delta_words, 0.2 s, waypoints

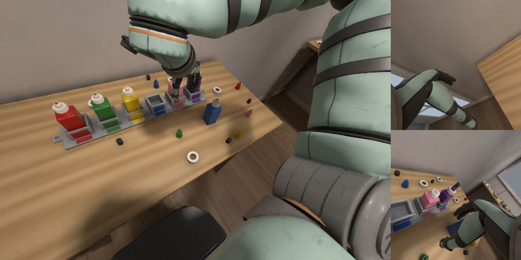R 13 259 295, -1 100 0, 59 1 81, 56, tips 13 5 105, 17 74 106, 4 74 106. L -487 122 -44, 0 100 0, 77 0 -64, 81, tips 13 10 103, 18 -89 104, 3 -90 105. Base. Camera 407, 14 83 55, 99 -17 0

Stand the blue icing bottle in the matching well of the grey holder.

R right 39 down 4 away 9 cw 9 tipright 1 open 1t500500500i500500500m500500500 L right 0 tipaway 0 B500500500
